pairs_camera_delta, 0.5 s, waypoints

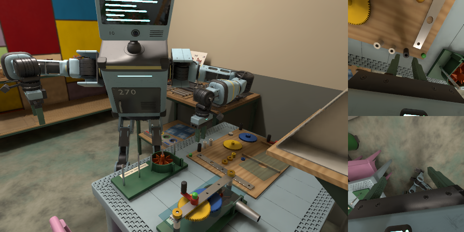R -568 4 900, -2 92 39, -65 -31 69, 110. L 127 105 1032, -3 92 40, -68 27 -68, 33. Base. Camera 1308, 2 -92 -40

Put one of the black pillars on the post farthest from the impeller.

R: position x=+0 y=+0 z=+0 | L: position x=-2 y=+41 z=+18 rotation rx=+0.5 ry=-0.4 rz=-0.4 | base forward=+0 left=+0 turn_left=+0.0
